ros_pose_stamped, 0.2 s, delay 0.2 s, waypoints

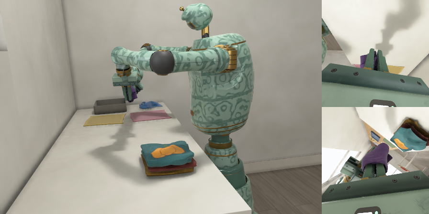R 467 22 1073, 21 92 -33, -66 -11 -74, 7. L 479 59 1051, -7 -30 -95, 97 -25 1, 9. Base. Camera 506 1372 1282, -13 -97 -22, -99 15 -6
right_pose: {position: {x: 0.4665, y: 0.0222, z: 1.0731}, orientation: {x: -0.735, y: 0.352, z: 0.125, w: 0.566}}
right_gripper: {position: 0.0070}
left_pose: {position: {x: 0.4793, y: 0.0592, z: 1.0514}, orientation: {x: 0.781, y: 0.605, z: -0.120, w: 0.096}}
left_gripper: {position: 0.0087}
base: {forward: 0.0000, left: 0.0000, turn_left: 0.000}

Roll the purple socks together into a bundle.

right_pose: {position: {x: 0.4666, y: 0.0209, z: 1.0747}, orientation: {x: -0.755, y: 0.308, z: 0.092, w: 0.571}}
right_gripper: {position: 0.0089}
left_pose: {position: {x: 0.4797, y: 0.0605, z: 1.0513}, orientation: {x: 0.781, y: 0.605, z: -0.120, w: 0.099}}
left_gripper: {position: 0.0074}
base: {forward: 0.0000, left: -0.0005, turn_left: 0.000}
